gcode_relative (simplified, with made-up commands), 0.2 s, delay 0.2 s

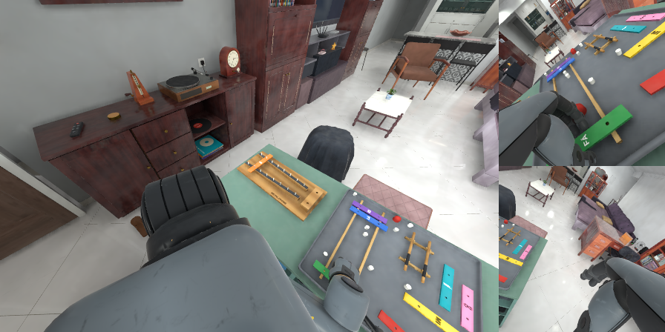R 336 -502 470, 0 0 -100, 100 0 0, 96, tips 17 -13 122, 29 106 123, 6 107 125, -18 107 121. L 395 28 27, -1 0 -100, -95 -32 1, 34, tips 17 -21 123, 26 -72 125, 6 -72 125, -13 -40 66. Base. Head 62 46. Camera 88 71 681, 33 61 -72, 88 -47 0

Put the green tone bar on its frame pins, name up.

T2 G91 G1 X0.0 Y0.0 Z0.0 A0.0 B0.0 C0.0 S34.4
